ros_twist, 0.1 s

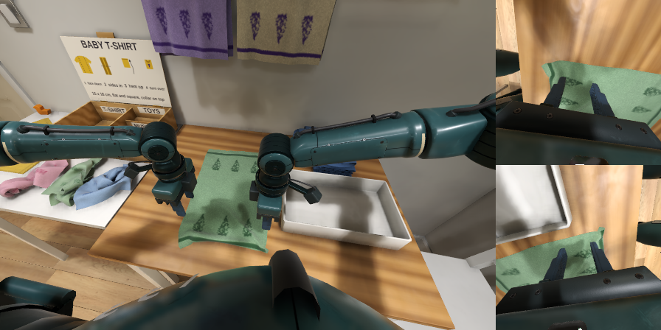R 367 8 858, 0 0 -100, -100 0 0, 45. L 366 230 859, 1 0 -100, 100 0 1, 47. Base. Head 10 45. Camera 109 14 1293, 70 12 -71, 17 -98 0

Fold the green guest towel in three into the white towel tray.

right_twist: {linear: {x: 0.085, y: 0.004, z: 0.004}, angular: {x: 0.00, y: 0.00, z: 0.00}}
right_gripper: {position: 0.045}
left_twist: {linear: {x: 0.088, y: -0.001, z: 0.008}, angular: {x: 0.00, y: 0.00, z: 0.00}}
left_gripper: {position: 0.047}
cmd_vel: {linear: {x: 0.000, y: 0.000}, angular: {z: 0.00}}
head: {pan: 0.00, tilt: 0.00}
